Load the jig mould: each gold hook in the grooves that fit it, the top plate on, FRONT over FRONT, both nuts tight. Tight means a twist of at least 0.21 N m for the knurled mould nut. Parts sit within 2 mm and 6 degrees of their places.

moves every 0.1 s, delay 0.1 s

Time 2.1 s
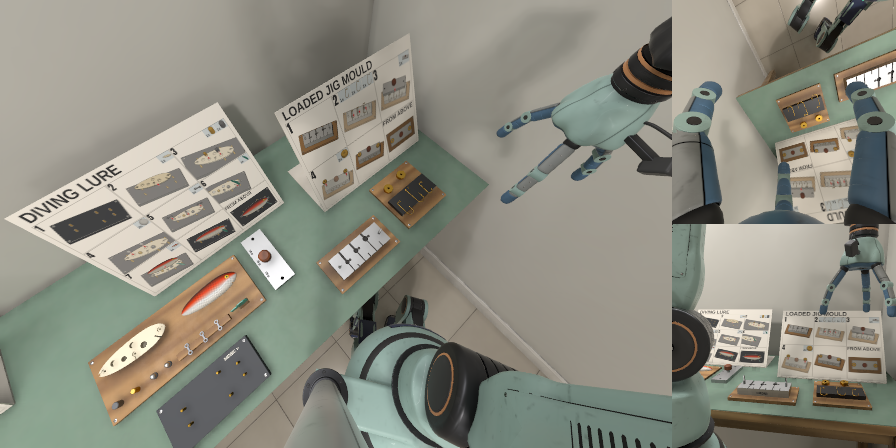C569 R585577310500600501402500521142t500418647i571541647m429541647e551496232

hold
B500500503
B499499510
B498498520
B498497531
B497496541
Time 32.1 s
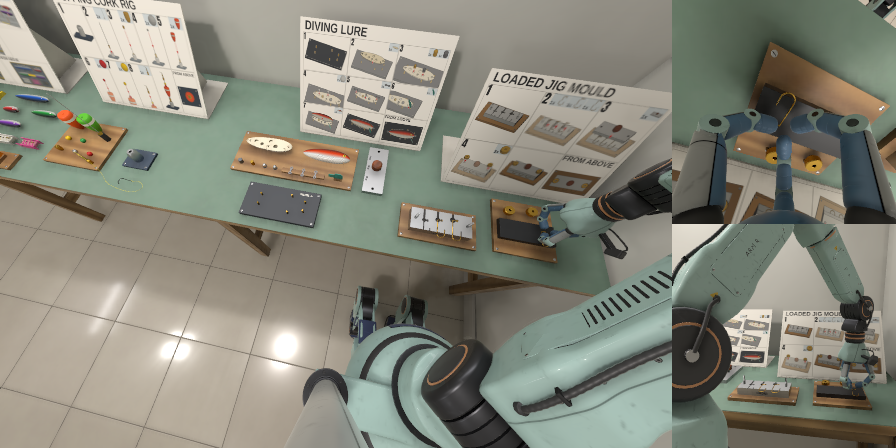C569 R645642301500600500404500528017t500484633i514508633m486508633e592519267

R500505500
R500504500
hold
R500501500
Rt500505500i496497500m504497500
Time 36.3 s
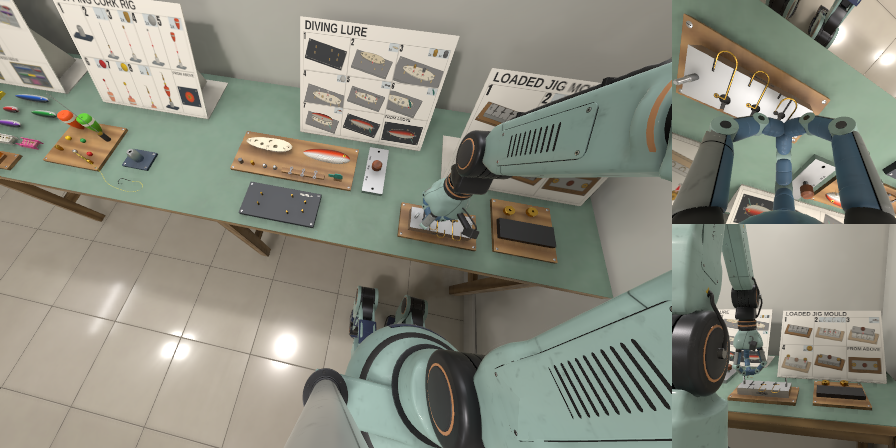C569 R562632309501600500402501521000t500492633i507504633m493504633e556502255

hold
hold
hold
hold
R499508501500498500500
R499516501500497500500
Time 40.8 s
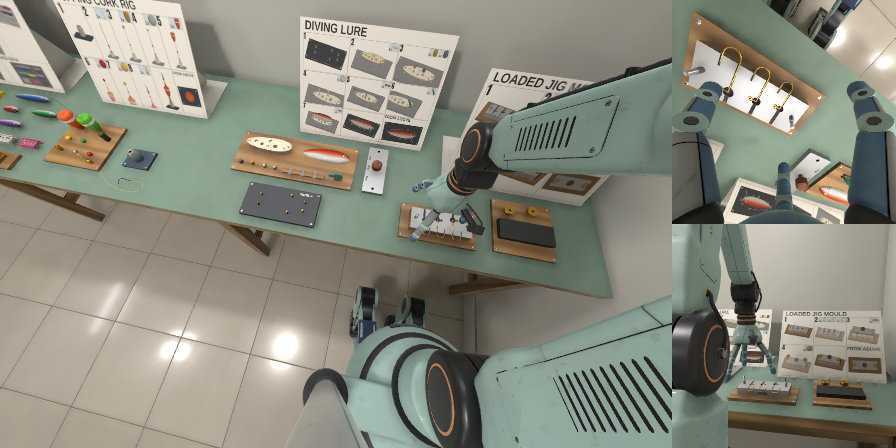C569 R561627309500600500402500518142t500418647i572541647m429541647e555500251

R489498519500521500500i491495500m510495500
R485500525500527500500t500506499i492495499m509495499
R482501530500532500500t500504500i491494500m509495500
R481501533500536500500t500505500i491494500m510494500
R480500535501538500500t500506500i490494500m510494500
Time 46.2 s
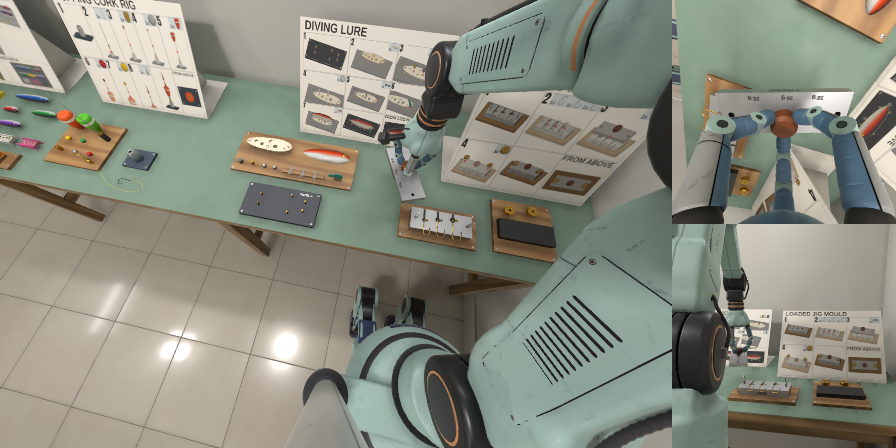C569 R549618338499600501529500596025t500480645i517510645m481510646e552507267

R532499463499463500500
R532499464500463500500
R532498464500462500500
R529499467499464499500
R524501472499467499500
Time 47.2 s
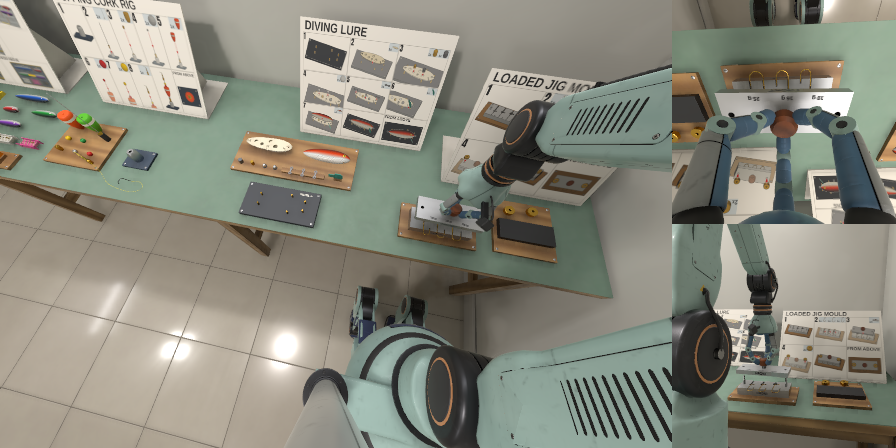C569 R574620310500600500427500569025t500480645i517510645m481510646e556499247

hold
R500499500
R500499500
hold
Ri467483476m534480473
hold
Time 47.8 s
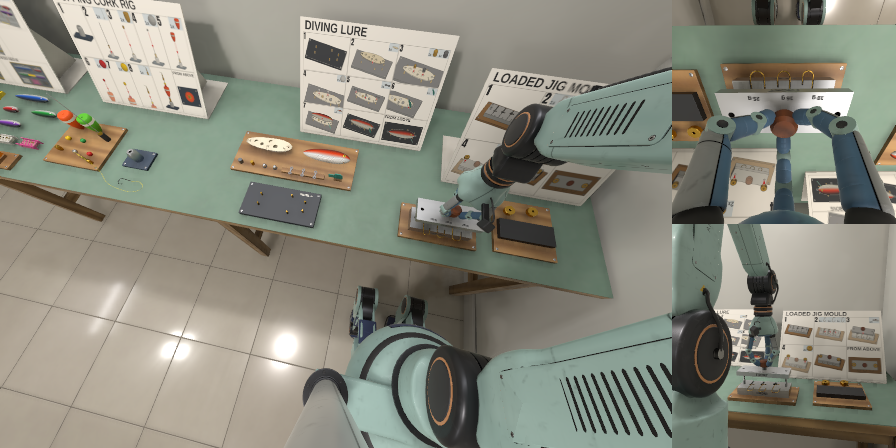C569 R574621310500600500426499567025t500480645i517510645m481510646e557499248

hold
R500502499500501499500
R500504499
R499506499500501499500
R500507500
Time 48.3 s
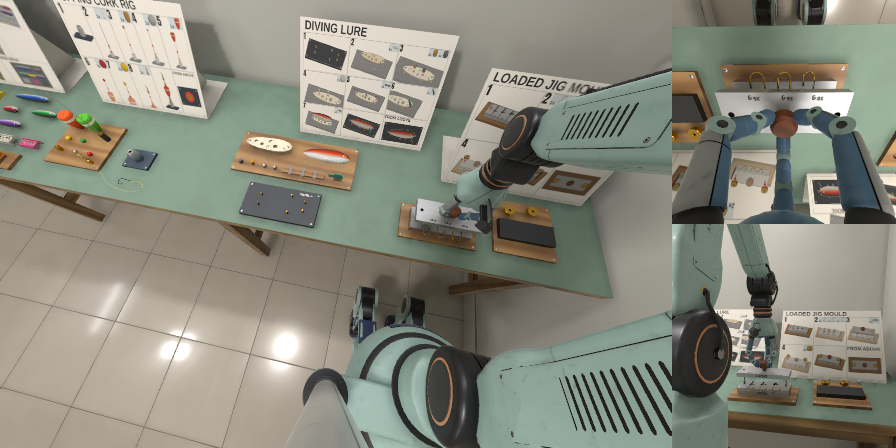C569 R574622309500600500426500568025t500480645i517510645m481510646e557500248

R500508500
R500509500
R500509500
R500508500
R500507500
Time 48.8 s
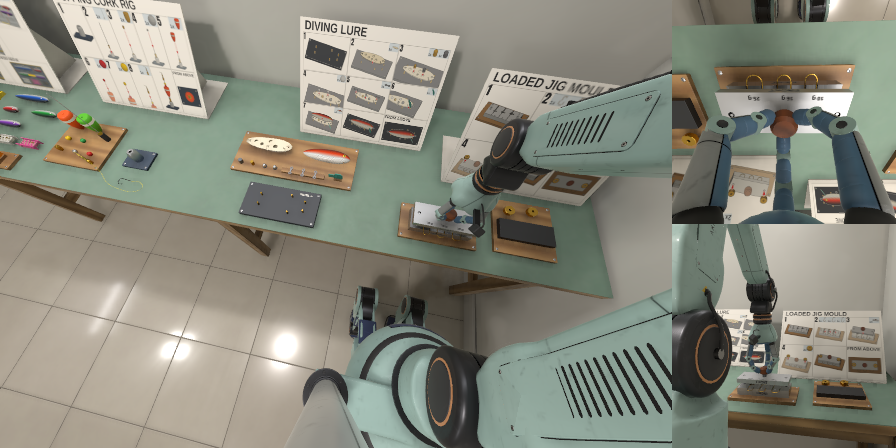C569 R574627309501600500427501568025t500480645i517510645m481510646e558501252

R500506500
R500504500
R500502500
R500501499
hold
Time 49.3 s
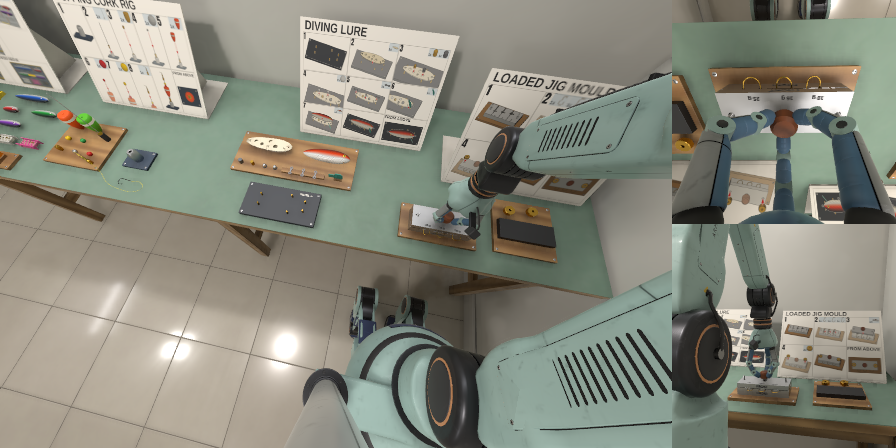C569 R574631310501600500427501568025t500480645i517510645m481510646e558502255

R500499500
hold
R500500500t500520490i474487484m527484482
Rt500507497i490495496m510494495
Rt500499500i501500500m499500500
Rt500497500i502501500m498501500
Rt500495500i504502500m496502500
hold
Rt500498500
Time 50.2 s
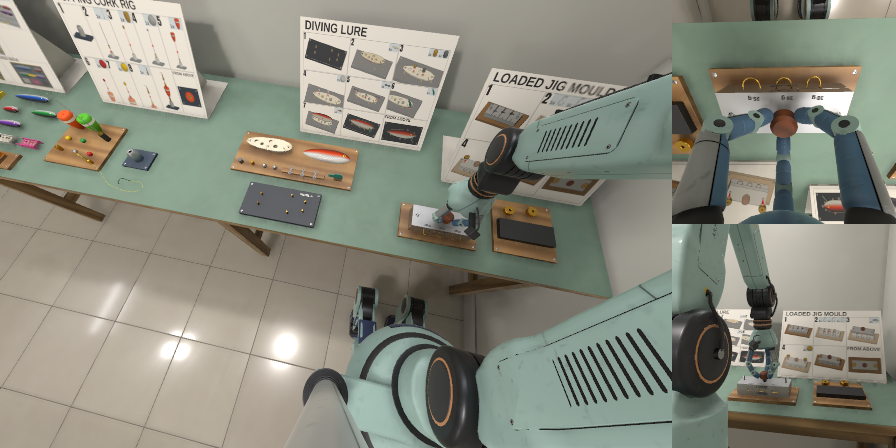C569 R574631310501600500427500568031t500476645i520511646m478512646e558502255

Rt500498500i503502500m498501500
Rt500498500m499502500
Rt500498501i502502501
Rt500498501
Ri501501501m499500501
hold
R500499500i499499499m500499500
R500494500t500505499i493496498m506497498
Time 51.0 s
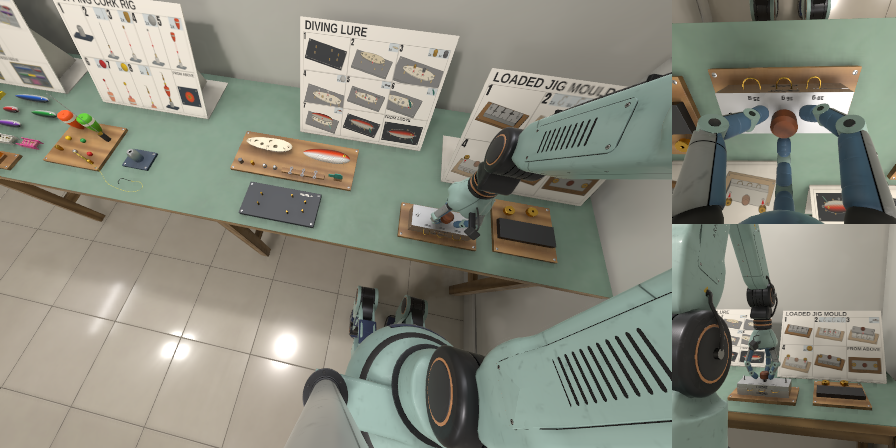C569 R574631309501600500427500568041t500472646i525514647m475514647e558502255

R501488500t500500501i499499499m502500499
R507483501t500505499i493496498m508496498
R515481503500499500500t500499501i502501501m499501501
R529485507m498501501
R542492509500499500500
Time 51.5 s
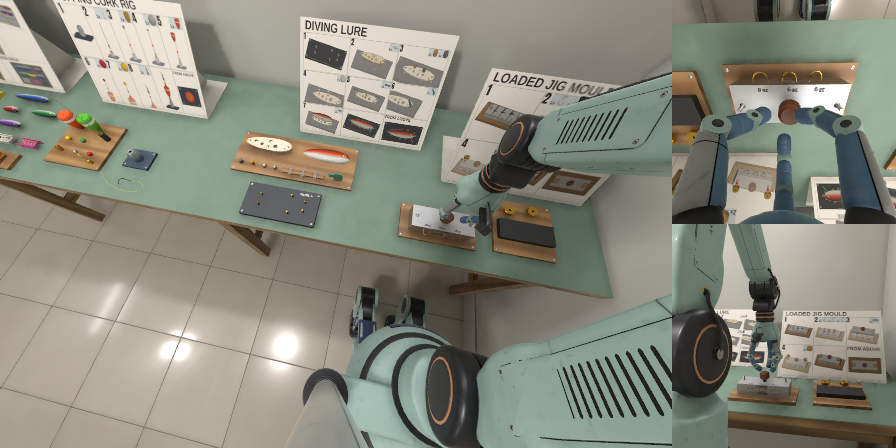C569 R577624310501600501426500568031t500475646i520511645m480512645e558500251

R548498510500498500500t500499500
R548500510500498500500
R548502510500498500500
R549505509
R548509509500498499500
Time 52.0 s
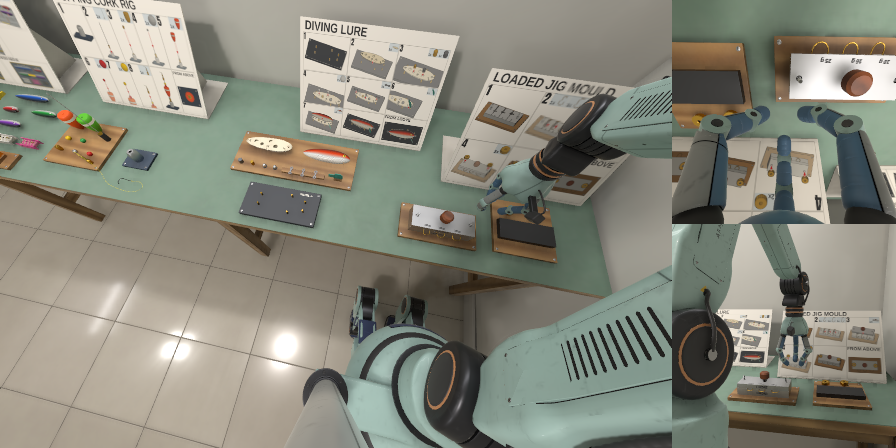C569 R602622315500600501424499565037t500473647i523513647m477514646e566504258

R546512509500498499500
R538515508500498499500
R530517507
R520518504500499500500
R512518502500498500500
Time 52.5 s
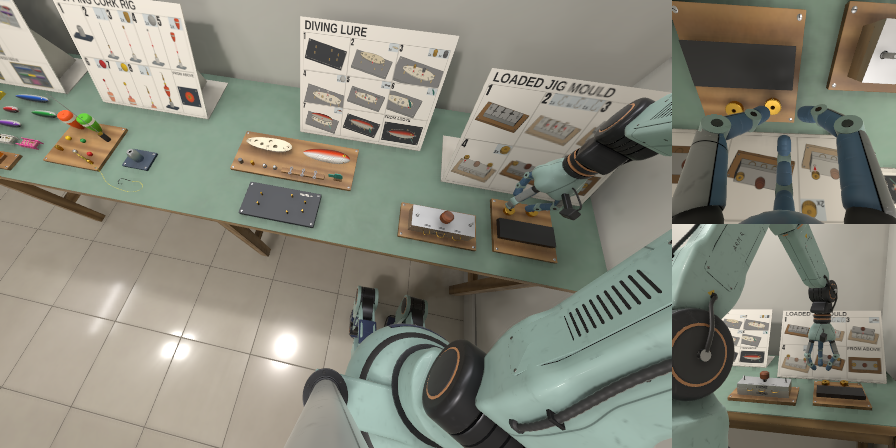C569 R624629319500600500422500563037t500473647i523513647m477514646e579513268

R506514502
R502510501
R500506500
R500504500
hold
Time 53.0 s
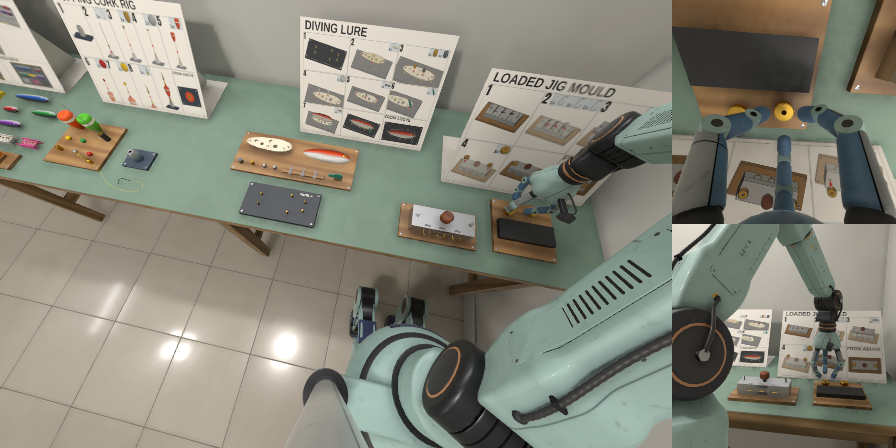C569 R628636320500600500421500561037t500473647i523513647m477514646e583517271

R500501500
hold
hold
R500507500
R500514500
R499515500
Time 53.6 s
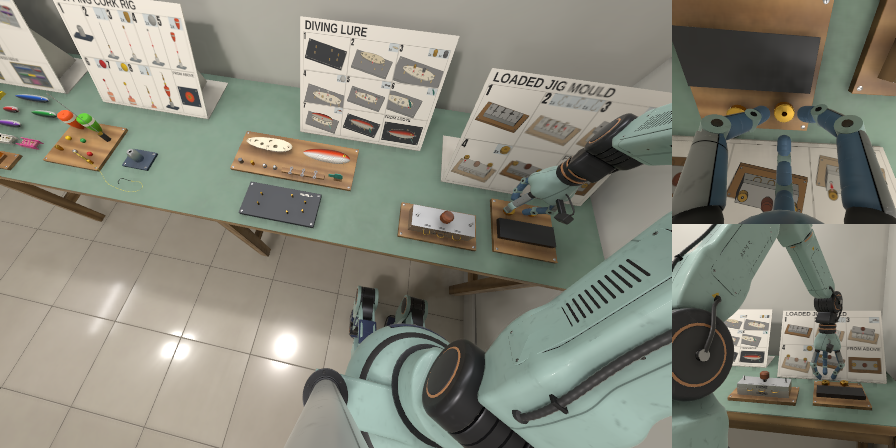C569 R628638320500600500421500561037t500473647i523513647m477514646e583518272

R500512500
R500509499
R500506500
hold
hold
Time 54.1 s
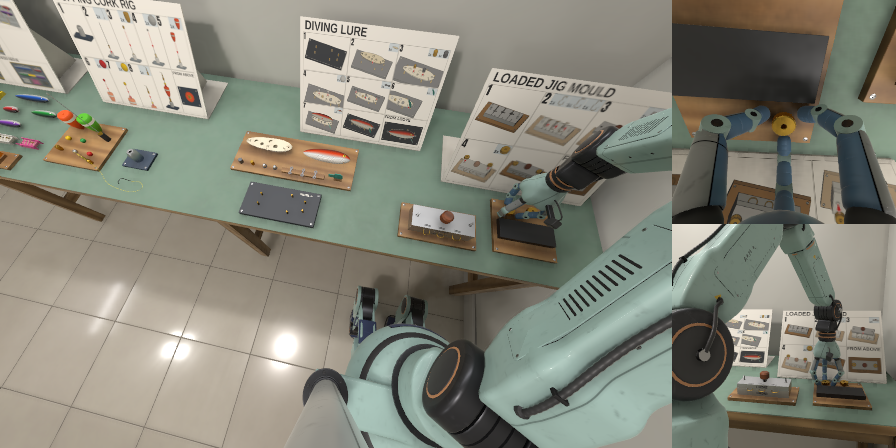C569 R628644320500600500421500561037t500473647i523513647m477514646e585520274

Rt500505500i496498500m504497500
hold
Rt500505500i496498500
Rt500504500i496498500m504498500
Rt500504498i496497498m504498498
